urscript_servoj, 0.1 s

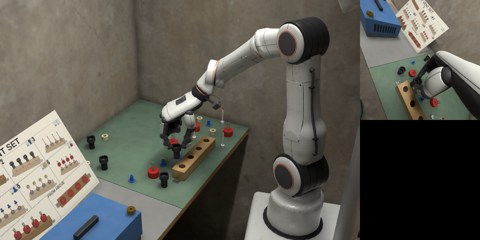R joints 44 3 125 37 52 -113, 476 -221 131, 2 -1 -100, 94 33 2, 14, tips 21 42 176, 22 91 178, 9 64 89, -15 60 79, -31 60 72. Torso joints 568. Base. Camera 115 1012 959, 24 -84 -49, -96 -27 -1
servoj([0.7704, 0.0511, 2.1771, 0.6422, 0.9132, -1.9649])
rq_move(228)
set_thumb([0.021, 0.042, 0.176])
set_index([0.022, 0.091, 0.178])
set_middle([0.009, 0.064, 0.089])
set_ring([-0.015, 0.060, 0.079])
set_little([-0.031, 0.060, 0.072])
set_torso([0.568])
set_base([0.000, 0.000, 0.0000])

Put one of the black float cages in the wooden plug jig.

servoj([0.8050, 0.0524, 2.2033, 0.6181, 0.9500, -2.0183])
rq_move(255)
set_thumb([0.022, 0.050, 0.175])
set_index([0.023, 0.083, 0.176])
set_middle([0.009, 0.063, 0.090])
set_ring([-0.015, 0.061, 0.079])
set_base([0.000, 0.000, -0.0001])
